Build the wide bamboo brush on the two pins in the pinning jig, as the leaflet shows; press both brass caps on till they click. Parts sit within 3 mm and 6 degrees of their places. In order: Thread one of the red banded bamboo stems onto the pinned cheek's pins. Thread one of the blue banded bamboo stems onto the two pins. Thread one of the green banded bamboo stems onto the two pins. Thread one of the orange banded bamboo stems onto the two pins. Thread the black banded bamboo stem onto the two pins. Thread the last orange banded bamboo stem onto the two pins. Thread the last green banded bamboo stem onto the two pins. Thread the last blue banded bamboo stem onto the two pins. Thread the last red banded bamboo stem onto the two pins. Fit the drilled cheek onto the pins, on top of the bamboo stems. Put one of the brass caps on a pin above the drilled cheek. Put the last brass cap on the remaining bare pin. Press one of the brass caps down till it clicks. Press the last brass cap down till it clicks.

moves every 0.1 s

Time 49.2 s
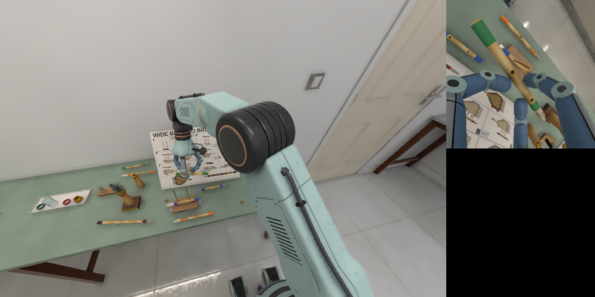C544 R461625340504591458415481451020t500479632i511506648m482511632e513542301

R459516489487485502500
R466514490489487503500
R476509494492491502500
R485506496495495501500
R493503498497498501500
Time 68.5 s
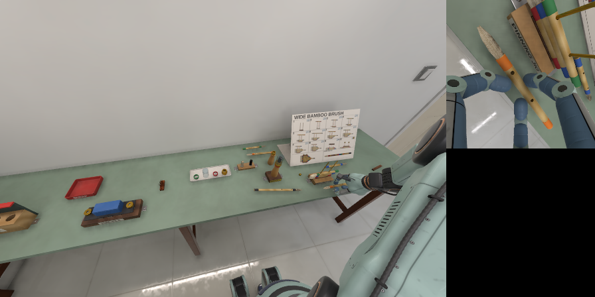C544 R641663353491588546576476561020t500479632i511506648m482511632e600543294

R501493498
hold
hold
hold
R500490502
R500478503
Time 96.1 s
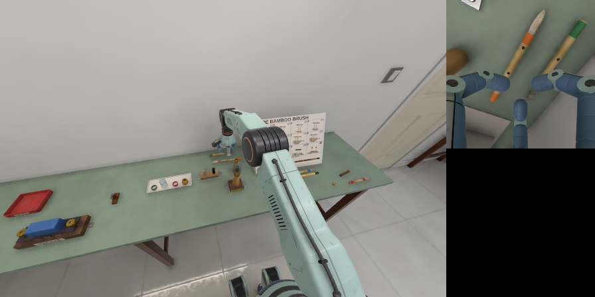C544 R504661406500600500484500599030t500477632i520512633m480511632e528573327

R499509498
R497518496
R496527494
R496531493
R497526495
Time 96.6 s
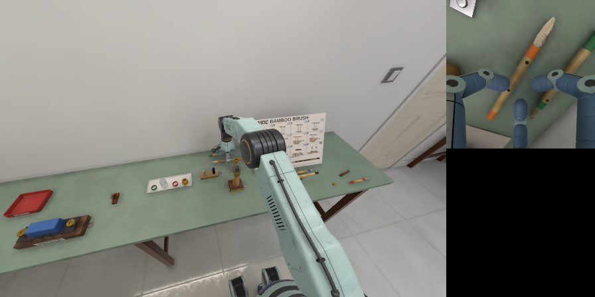C544 R503671403500600500484500599030t500477632i520512633m480511632e527576327

R498516498
R499508499
hold
hold
Rt500504500i496497500m504498500
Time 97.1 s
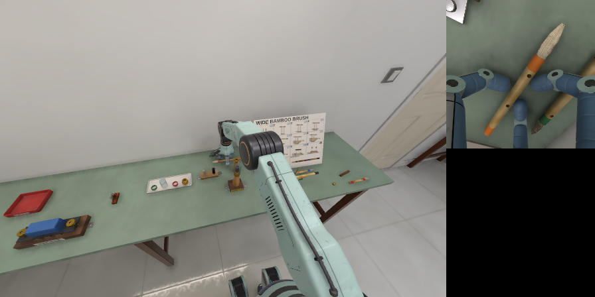C544 R502676403500600500484500599029t500477632i520512632m480511632e527578328

hold
Rt500504500i496497500m504498500
Rt500503500i496498500m504498500
Rt500503500i496498500m504498500
Rt500503500
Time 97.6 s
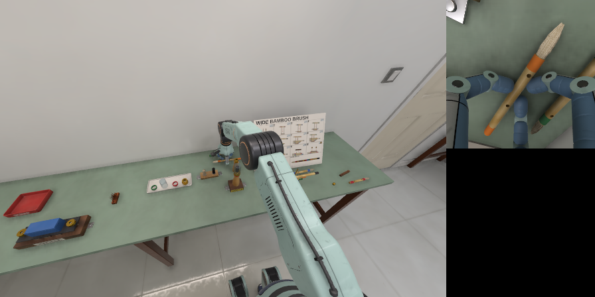C544 R502676403500600500484500599017t500482633i514508633m486508633e527578328

Rt500501499i497498498m503498498
Rt500506495i491494493m508494493
Rt500511492i486491488m514491488
Rt500512492
R500499500t500513493i489491491m511491491
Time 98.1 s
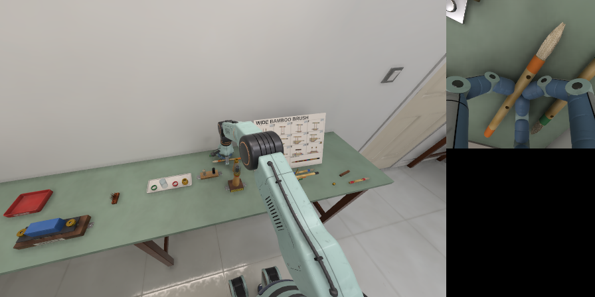C544 R502676403500600500484500599007t500484630i507507628m493507628e527578328

R500494500t500512494m511491492
R500487500i491492492m509492493
R500479500t500510494i492492493m508492493
R500475500t500508495i494494494m505493495
R500478500t500507496i496495496m503495496
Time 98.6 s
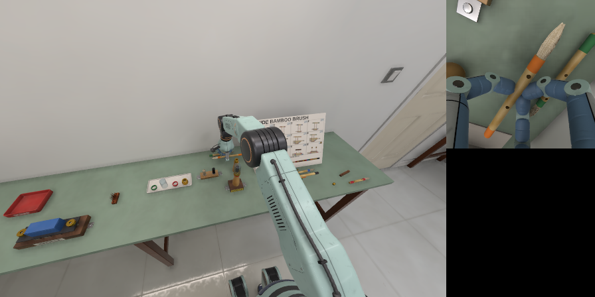C544 R502666403500600500484500599007t500484631i506507629m494507629e527573326

R500484500t500505497i498496497m502495498
Rt500505498i499496498m501496499
R500498500m500496499
Rt500505498
Ri499497499
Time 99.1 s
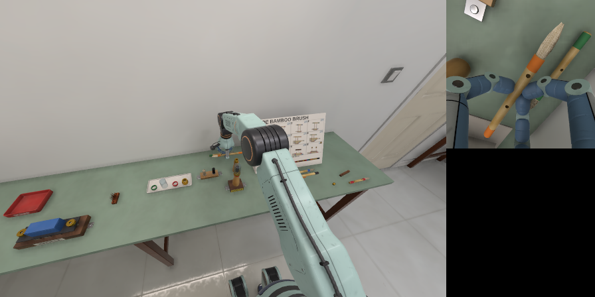C544 R502663403500600500484500599008t500483632i507507630m493507629e527571326

R500499500t500504498i500497499m499497500
R500494499499503500500
R500488497498506501500
R501479494496510502500m499497500
R502470492494514502500i500497499
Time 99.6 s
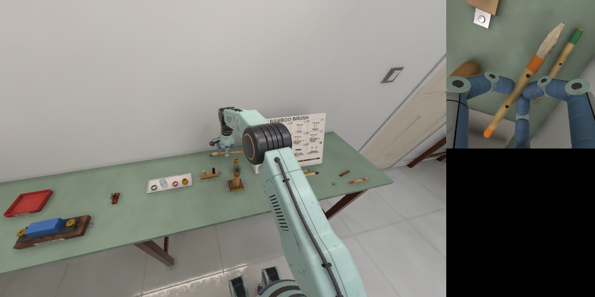C544 R503656401498600496495504600008t500483632i507507630m493507629e528568325

R503461490492517502500
R505455487492518503500
R513455484494516502500
R522459482498511501500
R530467480503503500500
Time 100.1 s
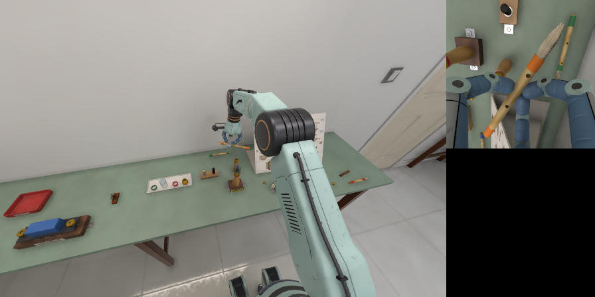C544 R510633392492599489521512597008t500483632i507507630m493507630e534555319

R539475480508496498500i501497499
R544484480512490496500
R546491481514486495500
R548495481515483494500
R549497481516483493500t500505497i499497499
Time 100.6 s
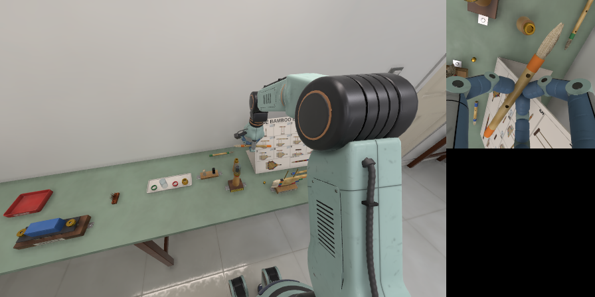C544 R535627383499599513498486599009t500483632i508507630m493507630e544530299

R548500481515486495500
R547504481511489498500
R548506484499493499500
R547507487486496498500
R547508490479498497500
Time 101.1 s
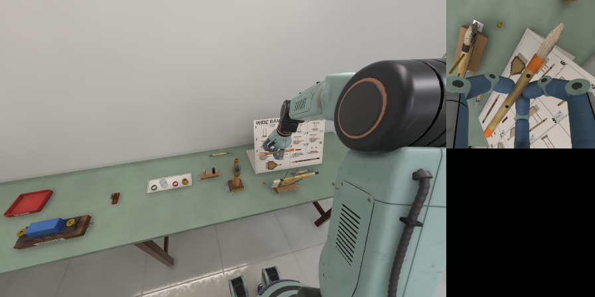C544 R561630374499599513482487597008t500483632i508507630m493507630e552524290

R546507491478498497500
R541506491480499498500
R534506492483499498500
R523504495489499498500
R514503497493500499500
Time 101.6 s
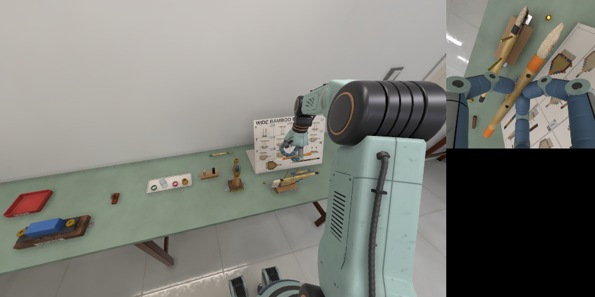C544 R579632369503599483480517596008t500483632i508507630m493507630e560534303

R507501498496500499500
hold
hold
hold
hold
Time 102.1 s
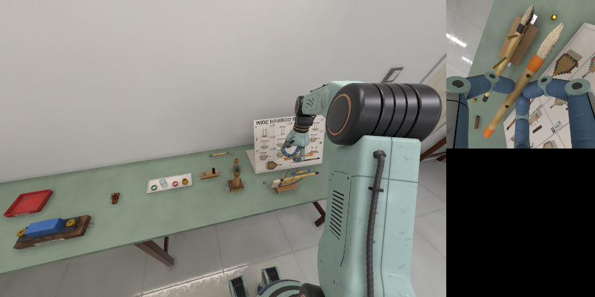C544 R581632369503598481480519596008t500483632i508507630m493507630e561535305

R499503493
R499506486
R499507480501499500500
R499509478
R498510481501499501500
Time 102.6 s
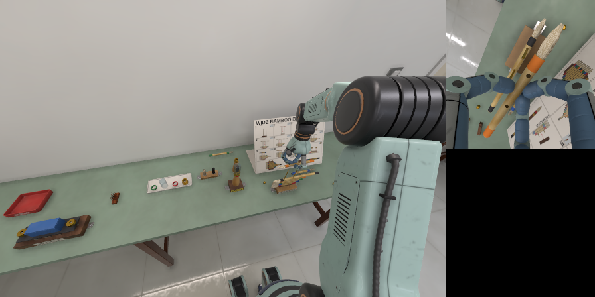C544 R580636361504598482479518596008t500483632i508507630m493507630e560531300

R499510487
R500509494
R500507499
R500506500
R500506499
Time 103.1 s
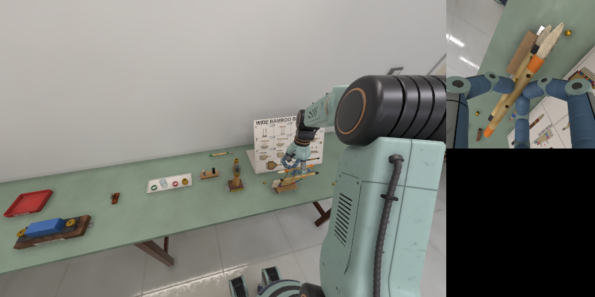C544 R580640358503598483478517596009t500483632i508507630m493507630e560530299

hold
hold
Rt500504497i500498499m499498500
hold
R500501501
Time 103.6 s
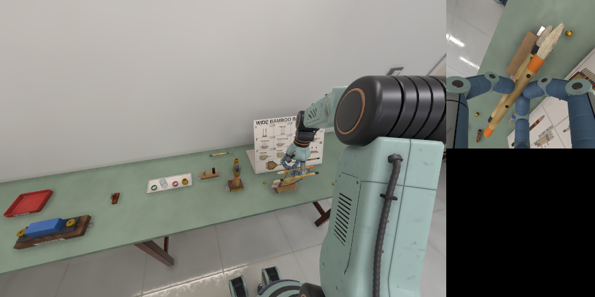C544 R580641358503598483478518596009t500483632i508507630m493507630e560531300

R500506501t500505497i499498499
R500513500i498497498m501497499
R500520499i498496498
R500524500
R500523500
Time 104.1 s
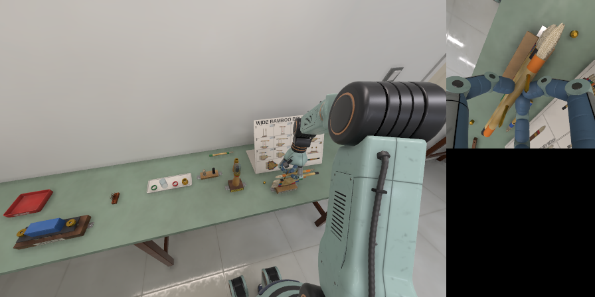C544 R580650358503598483478518596008t500483632i507507630m493507630e561534303

R500520500
R500514500
R500508500
R500504500
Ri499497499
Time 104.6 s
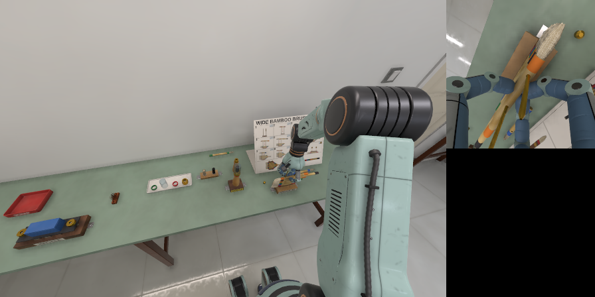C544 R580656358503598483478518596008t500483632i507507630m493507629e562537307

hold
Ri498496498m501497499
Rt500504498i499497499
Rt500501500i499499500m500499500
Rt500499500i501501500m499501500
Rt500497500i503502500m497502500
Rt500495499i505503500m495503500
Rt500493501i511505502m489504502
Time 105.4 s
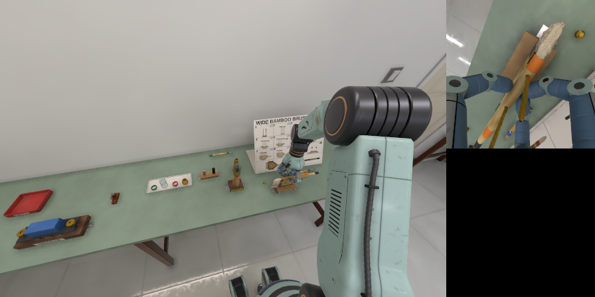C544 R580656358503598483478518596014t500480632i509509629m491509629e562537307

Rt500496500i510503502m490503503
Rt500499500i507502502
Rt500501500
Ri502500501m498500501
R500499500i501500501
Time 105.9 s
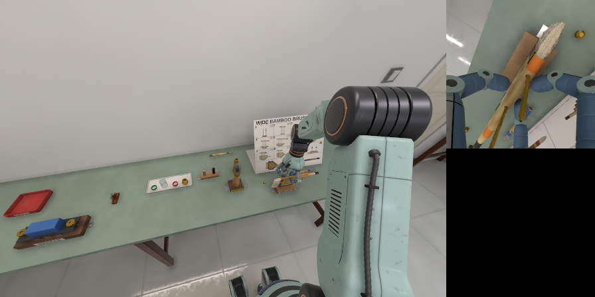C544 R580656358503598483478518596029t500477633i519512632m481511632e562537307

R500492500
R500484500
R500477500
R500472500
R500470499
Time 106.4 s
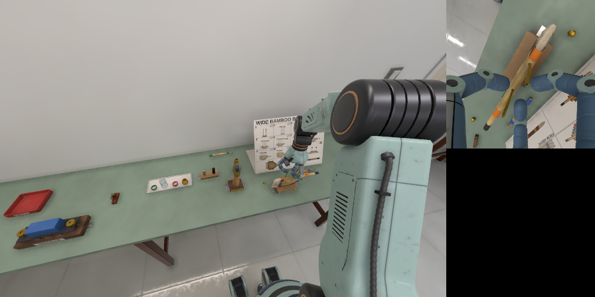C544 R580645358503598483478517596030t500477633i520512633m480511632e561533302

R500470500
R500476500
R500483500
R500492500
hold
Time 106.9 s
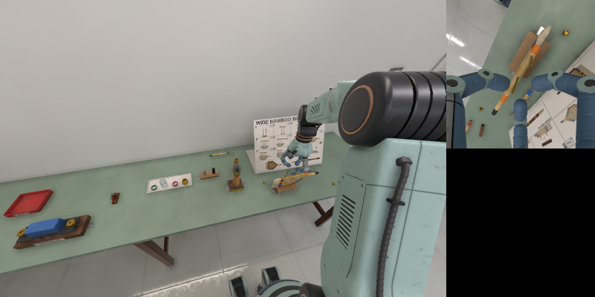C544 R580635358503598483478517596030t500477633i520512633m480511632e559529297

hold
R496497503503501500500t500501500
R491493506507503499500t500504498i496497498m504498498
R482489509512506499500t500501500i500499500m501500500
R474487514516509500500t500504498i495497497m505497497
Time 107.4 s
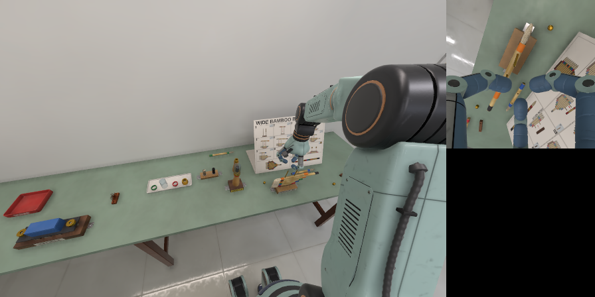C544 R575633360503600493483508598025t500479632i518510632m482510631e557526293

R465490520517513501500t500499501i500500501m500500501
R458494525516515503500t500503499i495498498m504498498
R454499528513516505500t500499501i502501502m498501502
R453504528510516506500
R454507528508516506500
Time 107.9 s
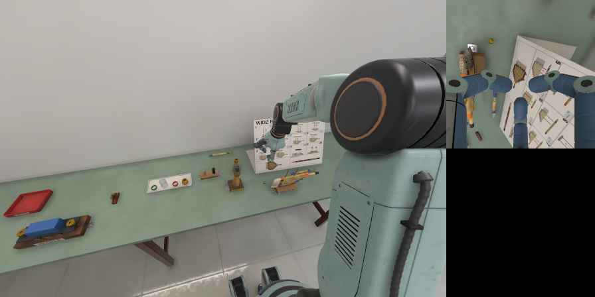C544 R551631375499598520514481597024t500480632i517510632m483510632e550523290

R454507528507516507500
R453508528507516508500
R453508528507516508500
R454508528506515509500
R454509529506515509500
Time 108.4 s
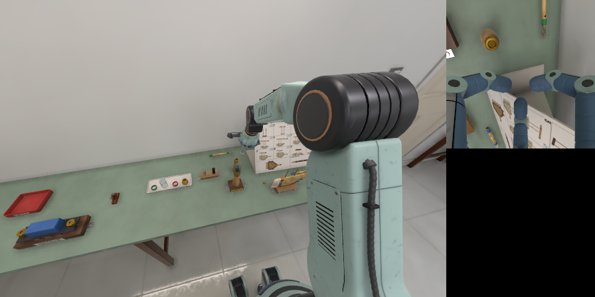C544 R525635391494595532546474585025t500479632i518510633m482510633e543529298

R456513528506515509500
R456519526506514509500
R460527524506513508500
R465534521505511507500
R472538517504509506500
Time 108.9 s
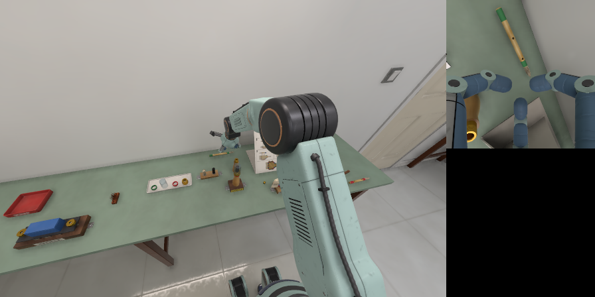C544 R503648404490590543569475568025t500479632i518510633m482510633e533542309

R478538514503507504500
R486531509502505503500
R491521505501503502500
R496510502
hold
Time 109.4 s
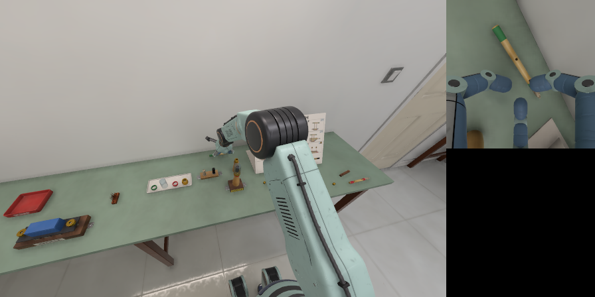C544 R497660408489589545574477563025t500479632i518510633m482510633e528552316

hold
hold
Ri494497501
hold
Ri495497501
Ri498499503
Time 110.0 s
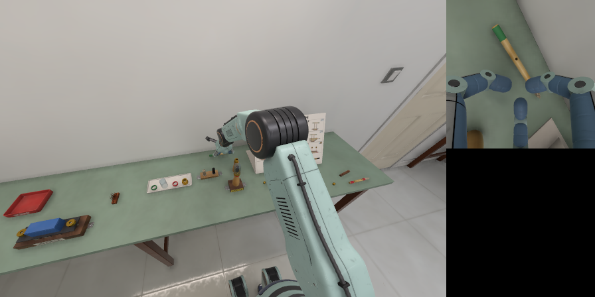C544 R497660408489588545574477563021t500479632i513507635m482510633e528552316

Ri500500503
Ri502501503
Ri503502504
hold
Ri503502503
Ri503502503
Ri503502503
Ri503501503
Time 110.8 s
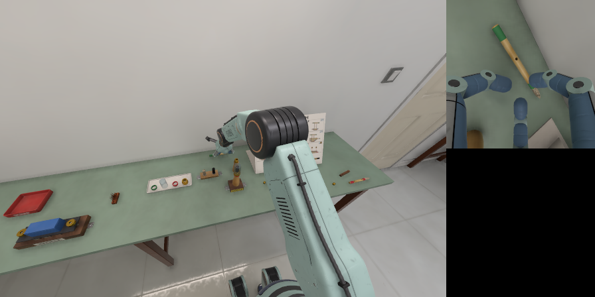C544 R497660408489589545574477563025t500479632i518511642m482510633e528552316

R500502501i503501503
R501508504i503502503
R502517508i503502503
R502526512
R501529514501501500500
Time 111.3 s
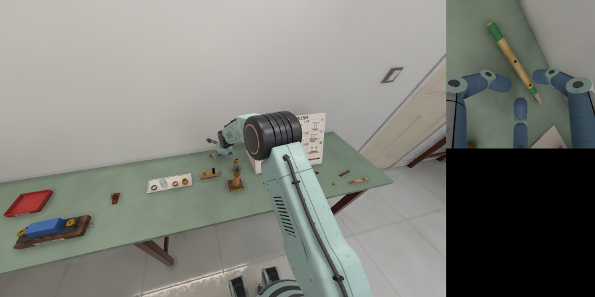C544 R497667411489589545574477563029t500479632i523513646m482510633e527558319

R501525511
R500516507
R500507503
hold
hold
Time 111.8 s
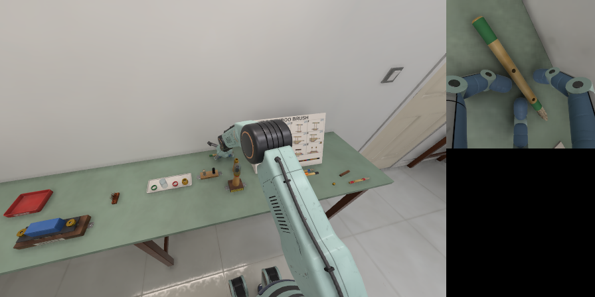C544 R498674415490588546575476562029t500479632i523513647m482510632e526565323

Ri494497501
hold
Ri494497501
Ri493496499
Ri492495498
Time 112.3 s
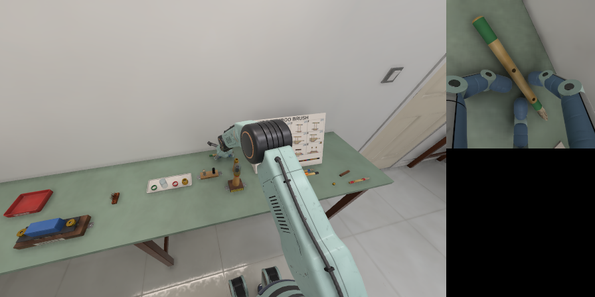C544 R498674415490588546575476562023t500480632i516509648m482510632e526565323

Ri492495498
Ri492495498
Ri492495498
Ri491495497
Ri491495496
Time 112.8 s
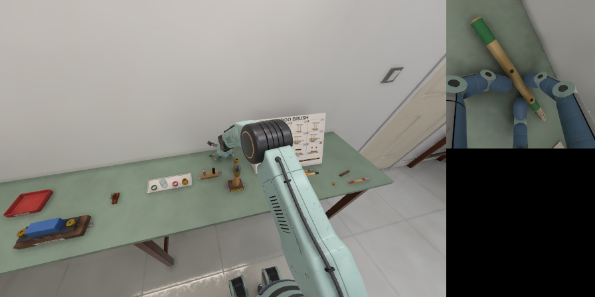C544 R498674415490588547575476562020t500479632i511507648m482510633e526564323

hold
hold
R500496499
R500488498
R500479497i493496497m501501500
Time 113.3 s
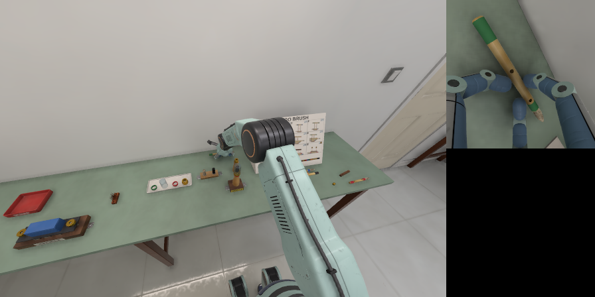C544 R498670414490588546575476562020t500479633i510506647m481509633e527563322

R501475494
R501478494
R501484496
hold
R500498500
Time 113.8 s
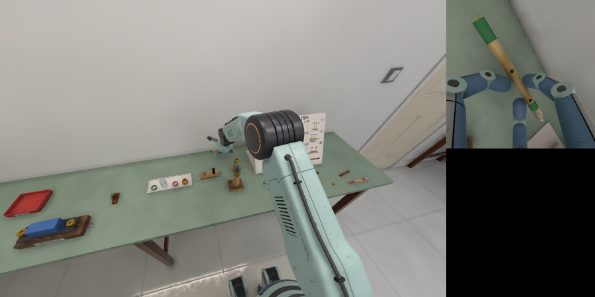C544 R498662412490588546575476562020t500479633i510506648m481509633e528555318

hold
hold
R503495498500497499500
R507489496500493497500
R511480493501488493500
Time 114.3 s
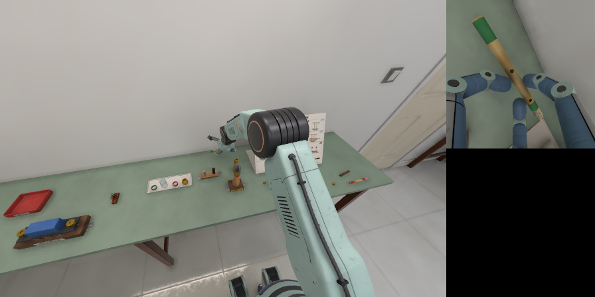C544 R500658411489588546569473568020t500479633i510506648m481509633e529553317

R515474489502484491500
R519468487502480489500
R521465486502477488500
R521465486501477487500
R521467486501477487500
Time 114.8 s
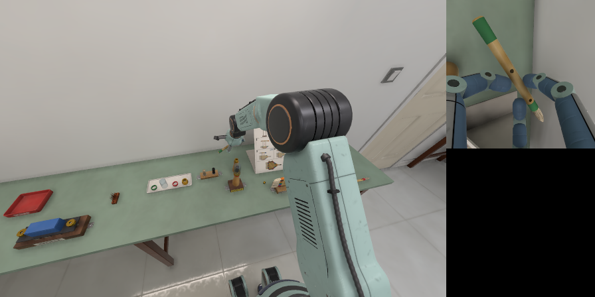C544 R511640403490589545529459586020t500479633i510506648m481509633e535539307

R520469486501477487500
R520472486502477487500
R521476486501477487500
R521479486501477487500
R521482486501477487500
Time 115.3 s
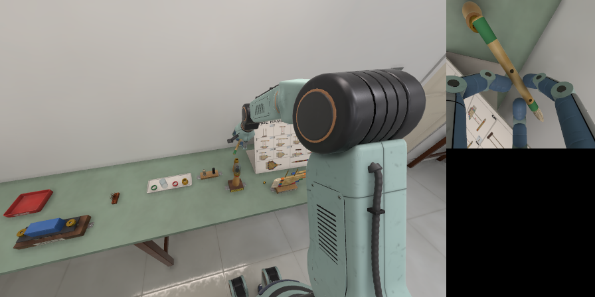C544 R522627395491589544480455587020t500479633i510506648m481509633e541528296

R521484486501477487500
R521487486501477487500
R520490486501477486500
R521492486500477486500
R521494486500477487500
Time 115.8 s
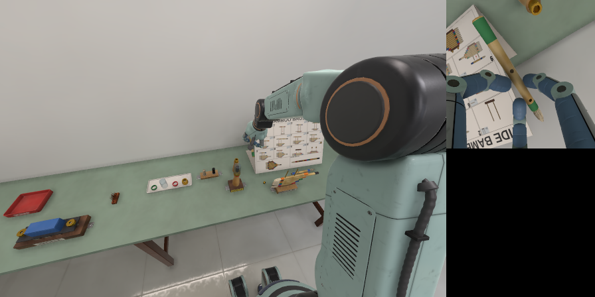C544 R534621388494590543435464567020t500479633i510506648m481509633e545522287

R521495486499477487500
R520497485498476487500
R520498486497476487500
R520500487495477488500
R520501487493477488500
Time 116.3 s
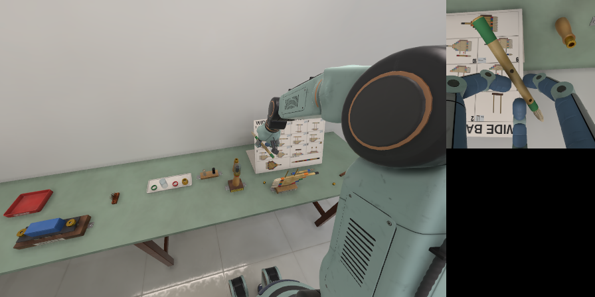C544 R546620380497593536406485531020t500479633i510506648m481509633e548519282

R519501487492478489500
R519503488490478490500
R518505488488478491500
R518506489486478493500
R517507489485479494500
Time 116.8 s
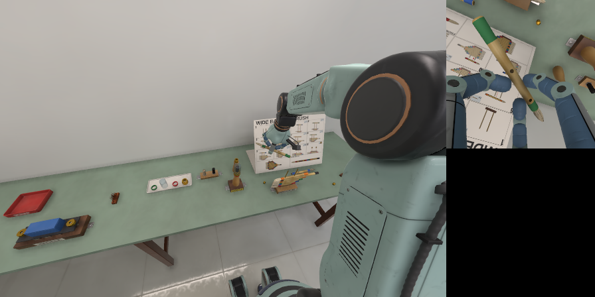C544 R556622373501599515401503490020t500479633i510506648m481509633e550521285

R517508490484480495500
R516509491482480496500
R515511491481480498500
R515511491481481499500
R515511491481482501500
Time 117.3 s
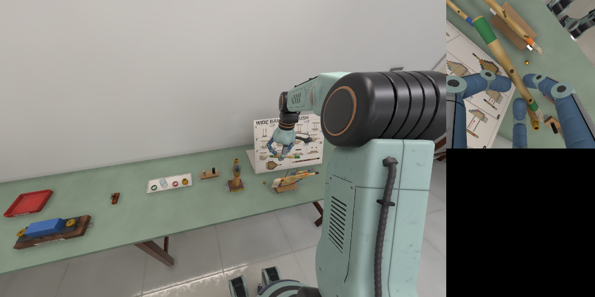C544 R565627366506598482412497453020t500479633i510506648m481509633e553529298

R514511491482483502500
R514511491482483503500
R513509492483485503500
R510507494487489503500
R506505496492493502500
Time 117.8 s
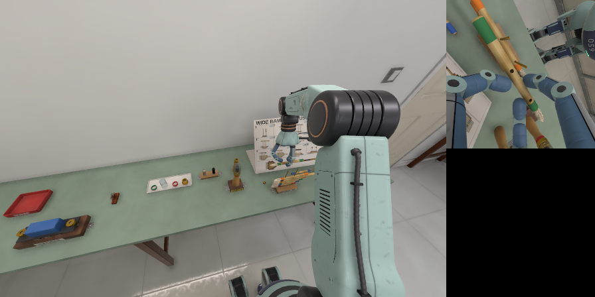C544 R571631362509590458427477436020t500479633i510506648m481509633e556540310

R503502498496496501500
hold
hold
R506502495
R514504491500501499500
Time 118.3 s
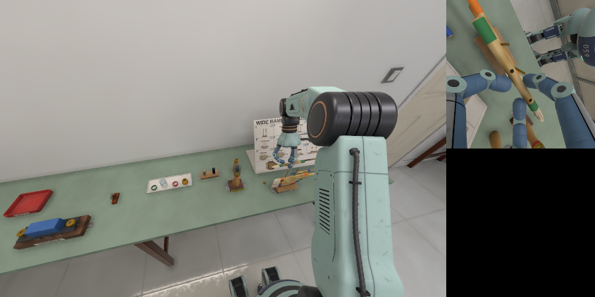C544 R574632360510589455429474434020t500479633i510506648m481509633e557541311

R517506490
R516508490501501499500
R510508494
R503508498
R500508500
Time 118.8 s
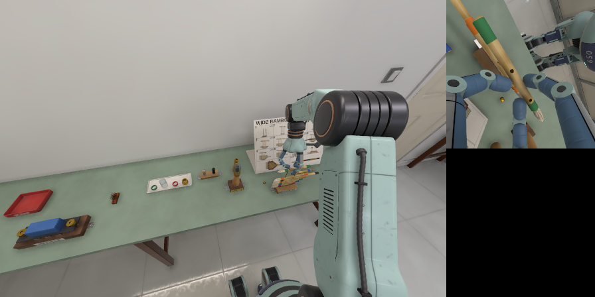C544 R579636357510589456428476435020t500479633i510506648m481509633e559540310

R500506500
R500503500
hold
hold
R500508500
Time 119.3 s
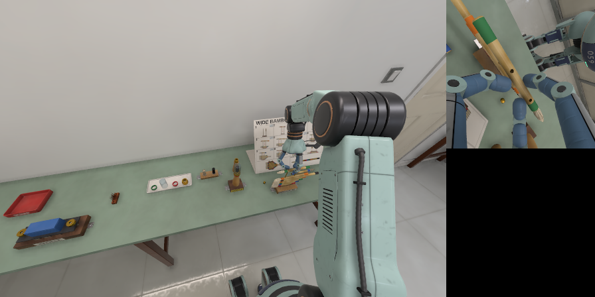C544 R579638357510589456428476435020t500479633i510506648m481509633e559541310

R500517500
R500523500
R500524500
R500518500
R500510500
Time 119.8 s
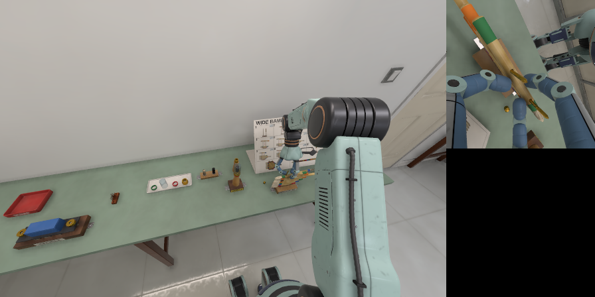C544 R579649357510589455428476435020t500479633i510506648m481509633e560545314

R500505500
hold
hold
hold
Ri506503500
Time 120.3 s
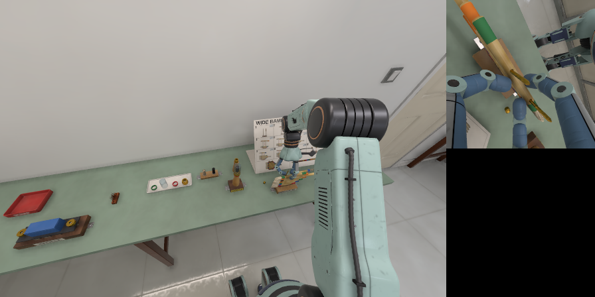C544 R579649357510589455428476435020t500479632i510506648m481509633e560546315

hold
Ri506503500
Ri506503499
Ri507504500
hold
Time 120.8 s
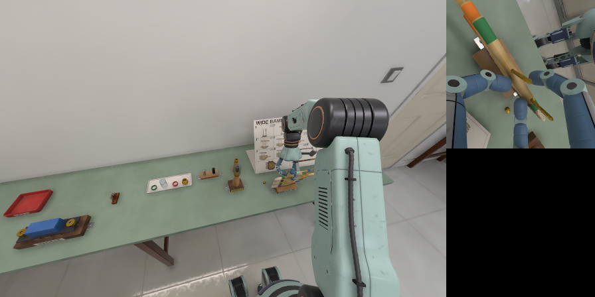C544 R579649357510589456428476435027t500479632i519511647m482510633e560546315

hold
Ri501501501
hold
hold
R498492505t500498500i507504486m498501500
R497484512i506503484
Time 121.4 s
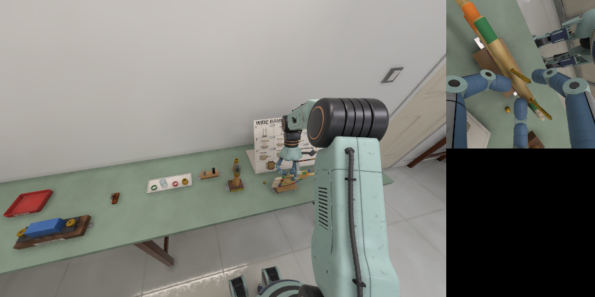C544 R579649357510589455428476435028t500479632i522513648m482510633e560546315

R495476522
R494471528i498499495
R497469526505504498500i494497499
R501472520512510496500
R505478511517514496500
